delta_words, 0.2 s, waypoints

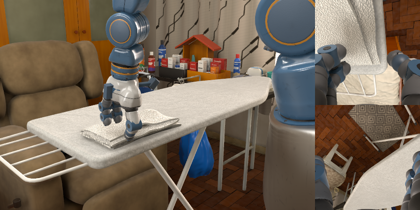R 399 87 934, 0 100 0, -100 0 0, 115, tips 0 -72 116, 15 70 117, -15 70 117. L -87 240 689, -13 98 16, 59 21 -78, 53, tips 0 39 118, 15 -38 119, -15 -37 119. Camera 1179, 0 28 96, 100 1 0

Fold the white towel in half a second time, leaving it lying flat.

R right 0 L right 6 up 21 near 3 tipnear 6 cw 6 tipright 4 open 26t500513498i500487498m500487498
